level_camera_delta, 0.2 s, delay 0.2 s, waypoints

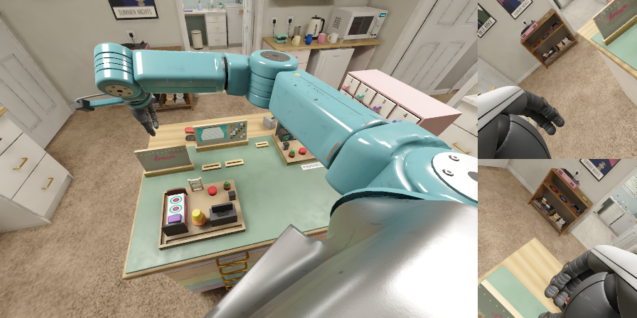R -256 317 419, 0 100 0, -28 0 96, 18, tips 15 30 124, 24 64 126, 7 63 125. L -459 338 -18, 0 100 1, 37 1 -93, 60, tips 15 -9 125, 24 -84 125, 7 -84 125. Base. Head -42 47. Camera 533, 0 73 68, 100 0 0

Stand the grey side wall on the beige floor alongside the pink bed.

R500540503500506500499t500500500i500499500m500500500 L499501500500500500499t500499500i500501500m500501500 E497500
